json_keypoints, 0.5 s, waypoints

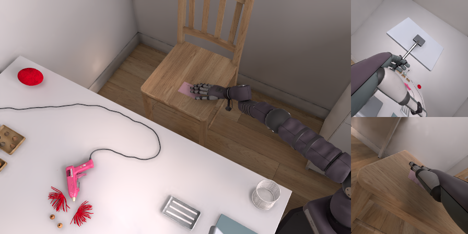R 324 -919 428, 20 -18 -96, 71 -65 27, 31, tips 61 118 83, 27 159 110, 4 170 116, -18 161 111, -41 134 99. L 475 70 1022, 10 -100 -1, -95 -9 -31, 114, tips 15 24 137, 21 -109 141, 4 -109 141, -13 -110 136, -28 -111 118. Camera 693 5 1921, -9 -51 -86, -97 25 -4
{"right": {"points": [300.1, -897.5, 543.2, 306.2, -902.4, 420.7, 342.4, -936.1, 434.6], "thumb": [61.1, 118.2, 82.9], "index": [26.9, 159.0, 110.2], "middle": [3.7, 170.2, 116.3], "ring": [-18.5, 160.9, 110.9], "little": [-41.0, 133.9, 99.3]}, "left": {"points": [462.9, 189.2, 1022.6, 411.2, 63.7, 1000.8, 538.1, 75.8, 1042.6], "thumb": [15.0, 24.4, 137.4], "index": [21.1, -109.3, 140.6], "middle": [4.0, -109.3, 140.5], "ring": [-12.5, -110.0, 135.9], "little": [-28.0, -111.1, 118.1]}}

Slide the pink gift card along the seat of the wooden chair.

{"right": {"points": [302.2, -898.8, 520.8, 308.7, -904.4, 398.4, 344.9, -938.0, 412.7], "thumb": [61.2, 118.2, 83.0], "index": [26.8, 159.0, 110.2], "middle": [3.8, 170.2, 116.3], "ring": [-18.5, 161.0, 110.8], "little": [-41.2, 135.3, 96.8]}, "left": {"points": [462.8, 189.0, 1022.3, 411.0, 63.5, 1000.7, 537.9, 75.6, 1042.6]}}
